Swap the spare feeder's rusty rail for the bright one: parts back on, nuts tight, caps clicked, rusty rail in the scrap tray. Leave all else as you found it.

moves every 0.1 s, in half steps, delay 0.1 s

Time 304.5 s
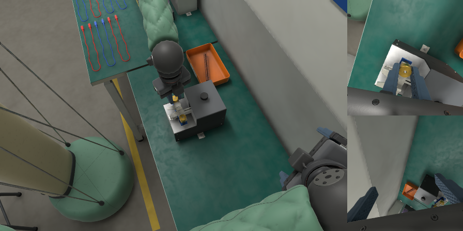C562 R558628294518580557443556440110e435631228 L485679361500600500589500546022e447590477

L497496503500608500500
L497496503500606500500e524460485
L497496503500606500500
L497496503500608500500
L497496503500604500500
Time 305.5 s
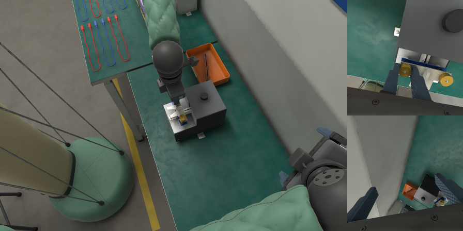C562 R558628294518580557443556440110e435631228 L485679361500600500531500405022e456572473

L499496503500562500500
L499496503502560499500
L499496503502562499500
L498496501500564500500
L496496502500564500500e513482484
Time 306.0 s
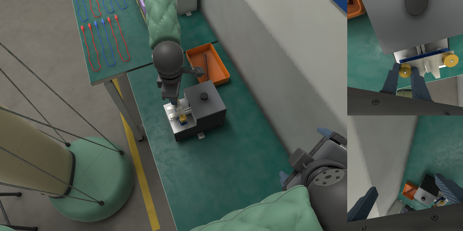C562 R558628294518580557443556440110e435631228 L485679361500600500479500402023e459567471

L496496502500562500500
L499496503499542498500
L499496503500518500500
hold
hold
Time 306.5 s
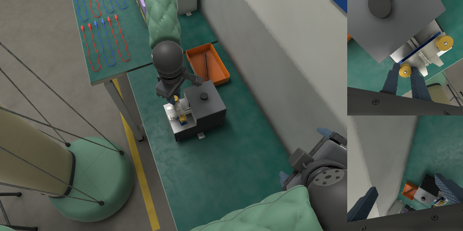C562 R558628294518580557443556440110e435631228 L485679361499600500446500416022e460563470

L498496501499514498500
L498496501499526498500
L496496502500522500500
hold
hold
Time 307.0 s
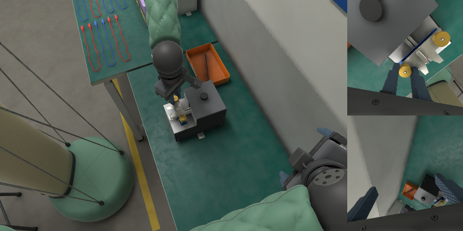C562 R558628294518580557443556440110e435631228 L485679361500600500437500422023e460562469

hold
hold
L497496503500504500518
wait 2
L498498501
L498490501
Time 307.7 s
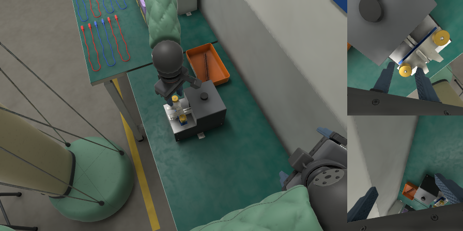C562 R558628294518580557443556440110e435631228 L485679362500600500436500423041e461561469

L498478501
L494460502
L486442504500504500500e502464506
L471430508500514500500e497458514
L447426514499528498500e490456524
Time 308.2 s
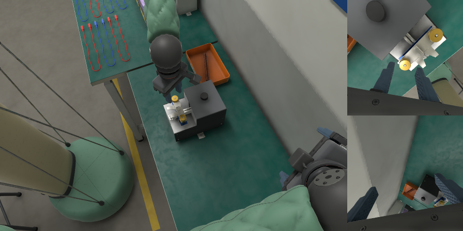C562 R558628294518580557443556440110e435631228 L484672362500600500435500424041e460557471

L427434518500538500500e489458524
L416442523500542500500
L414450523500544500500
L418460522500542500500
L433472516501534502500
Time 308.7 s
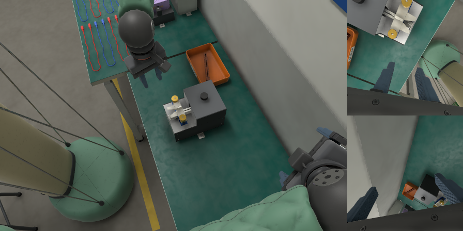C562 R558628294518580557443556440110e435631228 L467656366501600500414501449041e456545479

L453480511501524502500
L473488507501514502500
L486496504500506500500
hold
hold
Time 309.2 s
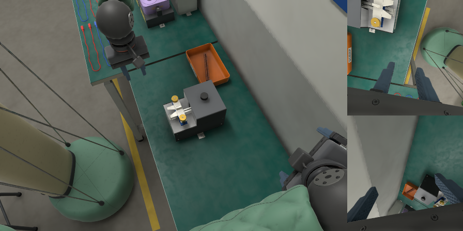C562 R558628294518580557443556440110e435631228 L456651369500600500406500466041e455541482

hold
hold
hold
hold
hold
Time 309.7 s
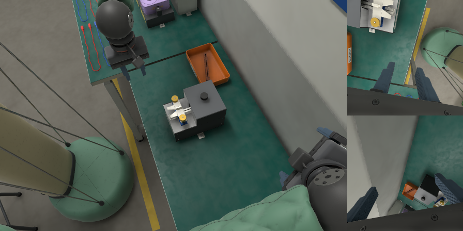C562 R558628294518580557443556440110e435631228 L456651369500600500406500466041e455542482

hold
hold
hold
hold
hold
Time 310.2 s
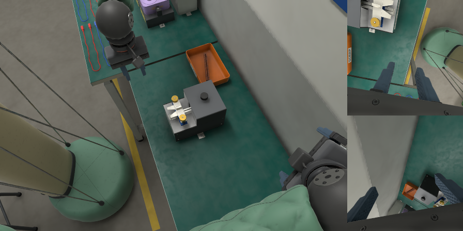C562 R558628294518580557443556440110e435631228 L456651369500600500406500466041e455542482

done
